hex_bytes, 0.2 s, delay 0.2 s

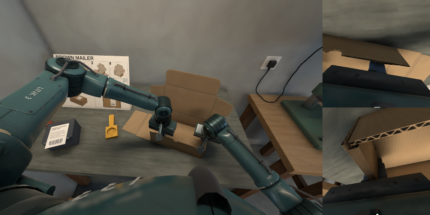R 208 563 340, 12 94 32, -93 -1 37, 9. L 6 556 342, 0 100 0, -92 0 39, 0. Base. Head 15 46. Camera 588, 0 72 70, 100 0 0

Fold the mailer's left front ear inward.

800800800800800800EED71E8C6805800800800FFF800800800800800
